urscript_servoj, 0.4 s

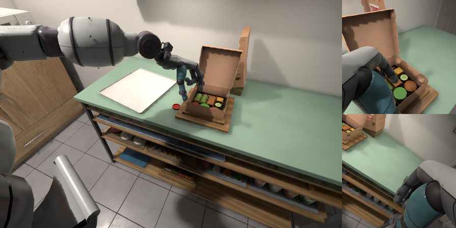R joints 148 81 -96 141 -96 70 -138, 521 -250 292, 1 0 -100, 93 38 1, 22, tips 21 36 153, 30 80 154, 6 79 154. L joints 141 85 -116 116 98 -37 33, 661 353 166, -4 -53 -85, -100 6 1, 55, tips 21 -2 153, 22 -101 151, 9 -54 93. Torso joints 366. Base. Head 44 44. Camera 215 57 539, 52 50 -69, 69 -72 0
servoj([2.5882, 1.4177, -1.6785, 2.4686, -1.6757, 1.2255, -2.4129]) # right
rq_move(207) # right
set_thumb([0.021, 0.036, 0.153]) # right
set_index([0.030, 0.080, 0.154]) # right
set_middle([0.006, 0.079, 0.154]) # right
servoj([2.4610, 1.4854, -2.0173, 2.0220, 1.7171, -0.6493, 0.5723]) # left
rq_move(137) # left
set_thumb([0.021, -0.002, 0.153]) # left
set_index([0.022, -0.101, 0.151]) # left
set_middle([0.009, -0.054, 0.093]) # left
set_torso([0.366])
set_base([0.000, 0.000, 0.0000])
set_head([0.7668, 0.7670])

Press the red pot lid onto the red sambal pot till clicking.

servoj([2.5877, 1.4158, -1.6792, 2.4669, -1.6767, 1.2270, -2.4130]) # right
set_thumb([0.021, 0.037, 0.153]) # right
servoj([2.3389, 1.6155, -2.0583, 2.0056, 1.6037, -0.4215, 0.7629]) # left
rq_move(175) # left
set_thumb([0.023, -0.018, 0.144]) # left
set_index([0.024, -0.094, 0.138]) # left
set_head([0.7662, 0.7658])
